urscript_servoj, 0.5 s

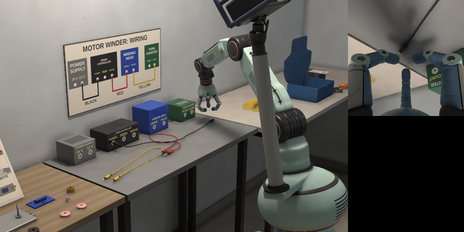R joints 24 30 78 -9 53 -27, 525 -294 872, 5 -25 -97, 99 16 1, 28, tips 0 -22 132, 19 11 133, -19 11 133. Torso joints 141. Base. Camera -852 1686 1616, 60 -74 -31, -78 -63 0
servoj([0.4230, 0.5261, 1.3563, -0.1658, 0.9298, -0.4759])
rq_move(205)
set_thumb([0.000, -0.022, 0.132])
set_index([0.019, 0.011, 0.133])
set_middle([-0.019, 0.011, 0.133])
set_torso([0.141])
set_base([0.000, 0.000, 0.0000])

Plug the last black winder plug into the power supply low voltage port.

servoj([0.4284, 0.5499, 1.3261, -0.1795, 0.9520, -0.4742])
set_thumb([0.000, -0.023, 0.132])
set_middle([-0.019, 0.011, 0.132])
set_base([0.000, 0.000, -0.0001])
